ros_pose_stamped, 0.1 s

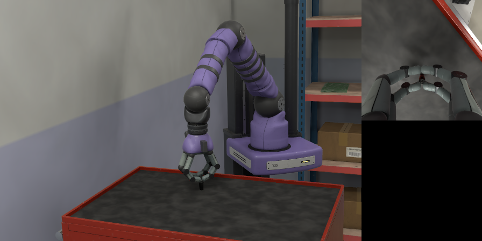R 418 -399 26, -2 0 -100, -11 99 0, 0, tips 18 -7 131, 18 6 131, -18 9 131, -18 -9 131. Camera 1918 -866 571, -94 26 -22, 28 96 -4
pose: {position: {x: 0.4178, y: -0.3993, z: 0.0257}, orientation: {x: 0.053, y: -0.999, z: -0.001, w: 0.010}}
gripper: {position: 0.0000}
thumb: {thumb_x: 0.0184, thumb_y: -0.0073, thumb_z: 0.1308}
index: {index_x: 0.0184, index_y: 0.0061, index_z: 0.1312}
middle: {middle_x: -0.0184, middle_y: 0.0095, middle_z: 0.1314}
ring: {ring_x: -0.0184, ring_y: -0.0095, ring_z: 0.1314}

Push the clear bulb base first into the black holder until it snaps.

pose: {position: {x: 0.4179, y: -0.3994, z: 0.0242}, orientation: {x: 0.053, y: -0.999, z: -0.001, w: 0.011}}
thumb: {thumb_x: 0.0184, thumb_y: -0.0076, thumb_z: 0.1297}
index: {index_x: 0.0184, index_y: 0.0032, index_z: 0.1291}
middle: {middle_x: -0.0184, middle_y: 0.0043, middle_z: 0.1288}
ring: {ring_x: -0.0184, ring_y: -0.0043, ring_z: 0.1289}
